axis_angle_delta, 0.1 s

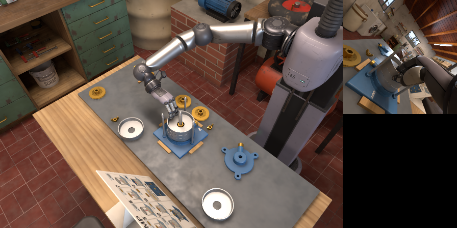R 512 -264 961, 1 47 -88, 4 88 47, 1, tips 12 32 104, 18 48 106, 2 45 106, -11 49 103. Base. Camera 937 213 1755, -41 -47 -78, -73 68 -3

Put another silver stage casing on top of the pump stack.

position: 0.0 0.0 -0.1; rotation: 0.97 -0.10 0.24 0.2; gripper: 0.9; thumb: 0.0 -0.6 -0.1; index: 0.0 0.5 -0.1; middle: 0.0 0.6 -0.1; ring: 0.0 0.5 -0.1
base: 0.0 0.0 0.0
